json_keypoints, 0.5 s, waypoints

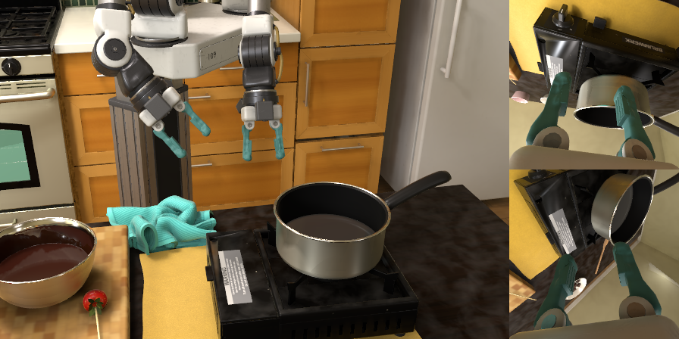R 362 -453 293, 65 22 -73, 48 62 62, 41. L 417 -301 221, 28 -31 -91, 74 67 0, 48. Camera 950 -1176 710, -48 75 -46, 84 54 1
{"right": {"points": [283.9, -479.9, 379.8, 347.1, -471.7, 273.7, 376.6, -434.2, 311.6]}, "left": {"points": [383.5, -263.5, 330.2, 442.0, -278.1, 221.0, 391.4, -323.4, 221.1]}}

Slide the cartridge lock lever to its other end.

{"right": {"points": [275.6, -502.4, 334.8, 362.3, -494.7, 247.7, 387.7, -474.9, 292.2]}, "left": {"points": [385.0, -265.4, 321.3, 443.0, -281.7, 212.6, 394.6, -325.1, 212.6]}}
